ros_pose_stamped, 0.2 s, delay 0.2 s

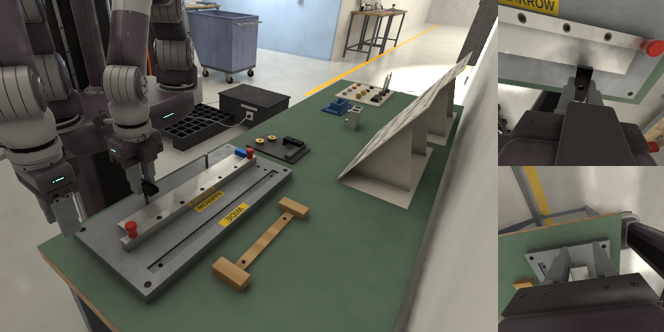R 332 -317 88, 0 0 -100, -100 -1 0, 42. L 307 -142 56, -1 1 -100, 1 -100 -1, 24. Base. Camera 799 -440 453, -48 69 -54, 80 60 5
right_pose: {position: {x: 0.3321, y: -0.3172, z: 0.0875}, orientation: {x: -0.711, y: 0.704, z: 0.002, w: 0.001}}
right_gripper: {position: 0.0420}
left_pose: {position: {x: 0.3075, y: -0.1423, z: 0.0559}, orientation: {x: -1.000, y: -0.004, z: 0.006, w: 0.004}}
left_gripper: {position: 0.0236}
base: {forward: 0.0000, left: 0.0000, turn_left: 0.000}

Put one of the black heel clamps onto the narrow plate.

right_pose: {position: {x: 0.3321, y: -0.3173, z: 0.0875}, orientation: {x: -0.711, y: 0.704, z: 0.002, w: 0.001}}
left_pose: {position: {x: 0.3078, y: -0.1426, z: 0.0474}, orientation: {x: -1.000, y: -0.004, z: 0.006, w: 0.004}}
left_gripper: {position: 0.0000}
base: {forward: 0.0001, left: 0.0001, turn_left: 0.000}
